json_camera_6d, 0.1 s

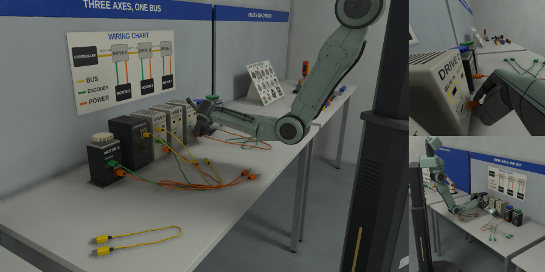R -30 -15 1505, -49 56 67, 68 -24 70, 0, tips 15 43 147, 22 71 150, 8 54 75, -13 51 67. Base. Camera 521, 0 -95 -32
{"arm": {"position": [-0.030, -0.015, 1.505], "rotation": [-0.553, -0.790, 0.263, 0.676, -0.242, 0.697], "gripper": 0.000, "thumb": [0.015, 0.043, 0.147], "index": [0.022, 0.071, 0.150], "middle": [0.008, 0.054, 0.075], "ring": [-0.013, 0.051, 0.067]}, "base": [0.000, 0.000, 0.000]}

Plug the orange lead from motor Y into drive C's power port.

{"arm": {"position": [-0.032, -0.014, 1.507], "rotation": [-0.592, -0.780, 0.205, 0.602, -0.258, 0.756], "gripper": 0.000, "thumb": [0.017, 0.052, 0.145], "index": [0.023, 0.060, 0.147], "middle": [0.008, 0.054, 0.075], "ring": [-0.013, 0.051, 0.067]}, "base": [0.000, 0.000, 0.000]}
